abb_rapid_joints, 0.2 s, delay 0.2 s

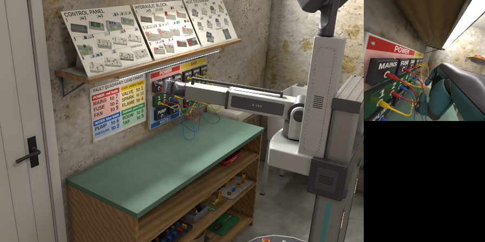R joints -12 93 197 -71 -86 110, 800 -53 326, 41 -48 -77, -8 -86 50, 6, tips 17 30 104, 18 66 105, 6 36 86, -9 31 78, -18 32 70. Torso joints 688. Base. Camera -382 1827 1027, 48 -80 -37, -85 -52 2
MoveAbsJ [-11.7,92.7,197.3,-71.2,-85.5,110.4], vmax, fine, tool0;
g_MoveTo 6.4;
Set_thumb [17.0,29.6,104.2];
Set_index [17.7,66.1,105.2];
Set_middle [6.3,35.9,86.4];
Set_ring [-8.5,31.2,78.4];
Set_little [-17.8,32.4,69.7];
Set_torso [687.6];
Set_base [0.0,0.0,0.0];

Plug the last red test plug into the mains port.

MoveAbsJ [-9.8,93.2,141.9,-68.0,-89.8,108.4], vmax, fine, tool0;
g_MoveTo 6.2;
Set_thumb [16.9,29.2,104.5];
Set_index [17.3,66.1,105.0];
Set_middle [6.2,35.8,86.4];
Set_ring [-8.5,31.0,77.6];
Set_little [-17.7,32.6,70.3];
